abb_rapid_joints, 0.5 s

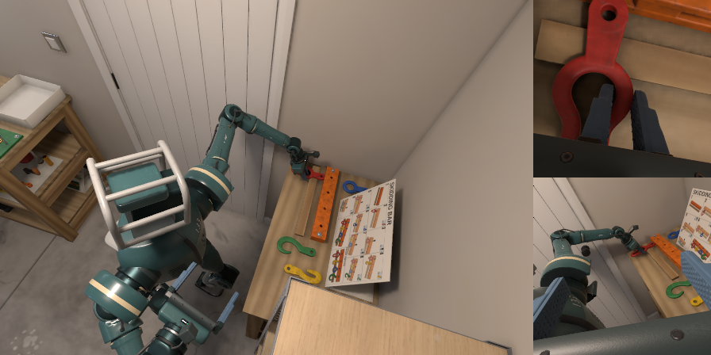R joints 73 30 -7 121 -64 81 18, 287 -80 1345, -1 98 -20, 98 -3 -18, 110. L joints 72 114 -98 97 -81 41 -10, 284 644 880, 41 9 -91, 20 -98 0, 19. Torso joints 387. Base. Camera 440 -205 2063, -22 52 -83, 87 48 7
T_ROB_R: MoveAbsJ [73.5,30.4,-7.2,121.5,-64.0,80.7,18.3], vmax, fine, tool0;
T_ROB_R: g_MoveTo 110.0;
T_ROB_L: MoveAbsJ [72.5,114.1,-98.0,97.1,-81.2,40.7,-9.5], vmax, fine, tool0;
T_ROB_L: g_MoveTo 19.1;
Set_torso [387.2];
Set_base [0.0,0.0,0.0];

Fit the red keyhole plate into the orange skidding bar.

T_ROB_R: MoveAbsJ [73.4,30.4,-7.1,121.5,-63.9,80.7,18.3], vmax, fine, tool0;
T_ROB_L: MoveAbsJ [71.7,106.5,-95.0,90.5,-81.8,42.2,-7.5], vmax, fine, tool0;
T_ROB_L: g_MoveTo 0.0;
Set_base [-0.2,-0.1,0.0];
